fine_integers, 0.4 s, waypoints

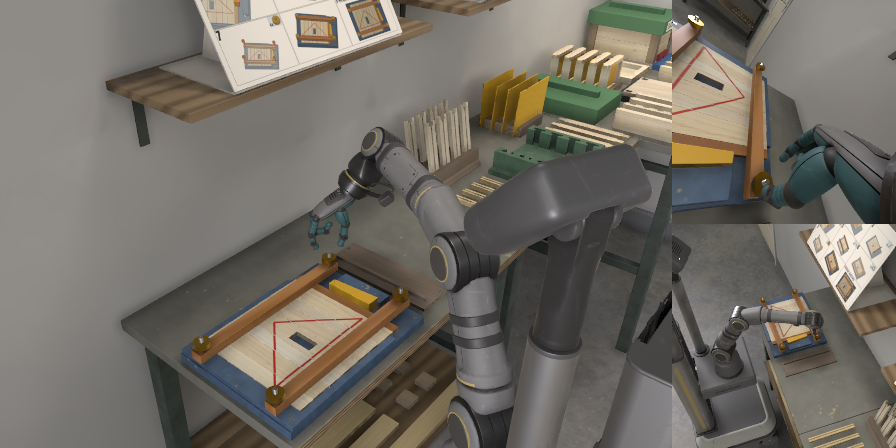R 491 -114 99, 0 0 -100, 61 79 1, 22, tips 12 15 105, 12 64 105, 5 36 62. Base. Camera -221 674 807, 56 -64 -53, -75 -66 -1
49076,-11372,9896,10098,29715,66,2229,1219,1508,10476,1246,6366,10545,507,3626,6203,0,0,0

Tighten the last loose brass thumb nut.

49064,-11945,6266,9715,29878,80,2229,1159,1499,10460,1240,6348,10545,501,3633,6220,1,0,0
